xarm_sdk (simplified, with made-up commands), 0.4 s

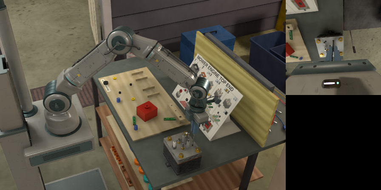R 567 -295 913, 0 0 -100, 2 -100 0, 4. Base. Camera -26 -1170 1926, 29 73 -62, 93 -38 0
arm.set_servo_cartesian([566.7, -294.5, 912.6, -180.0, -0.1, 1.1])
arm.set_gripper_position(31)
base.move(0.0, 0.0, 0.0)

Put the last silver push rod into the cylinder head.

arm.set_servo_cartesian([566.3, -294.2, 862.3, -180.0, -0.1, 1.1])
arm.set_gripper_position(2)
